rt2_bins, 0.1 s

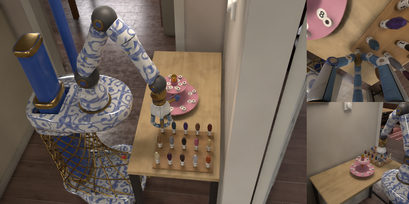R 396 -84 898, 1 0 -100, 17 -98 0, 14, tips 0 -14 146, 13 8 146, -13 7 146. Base. Camera 601 -1028 2070, -16 67 -73, 99 15 -9

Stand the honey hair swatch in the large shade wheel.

0 128 129 134 128 128 128 254 128 128 128 128 128 128 128 128 128 128 128 128
